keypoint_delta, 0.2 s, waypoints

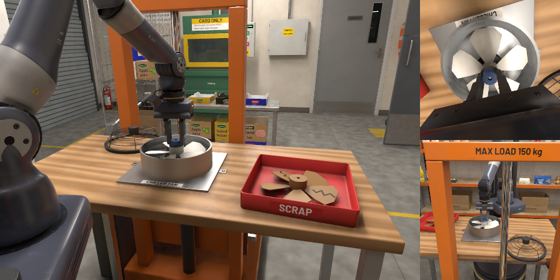R -110 281 820, 0 100 -1, -98 1 19, 30. Base. Camera 373, -1 33 95, 100 2 0

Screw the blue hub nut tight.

R500499499469501500533500506 B500500500
